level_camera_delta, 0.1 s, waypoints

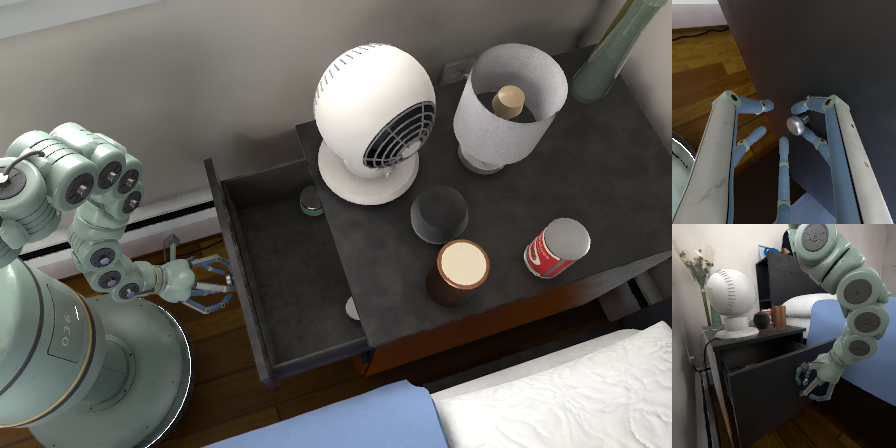R -257 1262 353, 57 80 19, 52 -18 -83, 50, tips 0 -36 194, 27 -9 192, 17 23 193, -18 24 193, -34 -11 193. Camera 1373, 0 93 37, 100 0 0

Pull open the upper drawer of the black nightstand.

R495480500500500499601t500455497i561480496m536550495r472539499l456486498
